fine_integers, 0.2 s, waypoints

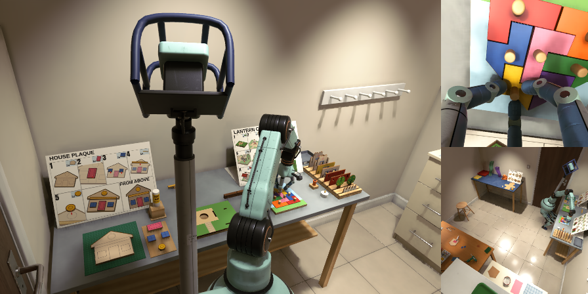R 389 -372 33, 1 1 -100, 19 98 1, 23, tips 0 -20 146, 16 10 146, -17 10 146. Base. Camera -640 329 893, 83 -29 -47, -30 -95 6
38855,-37239,3282,3052,31215,169,2329,0,-1968,14585,1628,961,14590,-1749,1038,14565,0,0,0

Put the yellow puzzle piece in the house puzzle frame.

38857,-37241,3437,3052,31214,168,2535,0,-2040,14686,1771,1045,14604,-1741,1039,14666,2,-1,0
